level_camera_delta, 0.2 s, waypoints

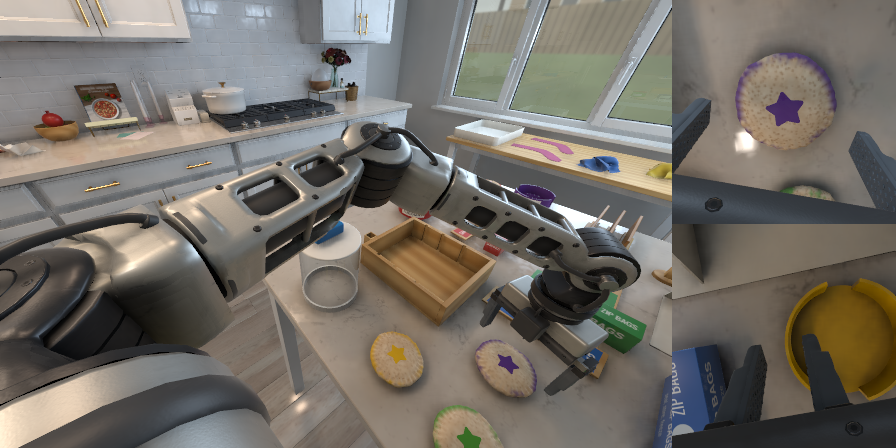R 659 393 76, 32 91 25, 63 0 -78, 30. L 304 416 218, 0 100 0, 38 0 -92, 110. Base. Head 43 36. Camera 1363, 0 58 81, 100 0 0

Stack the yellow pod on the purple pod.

R500500500 L499519500500499499500 B500500500
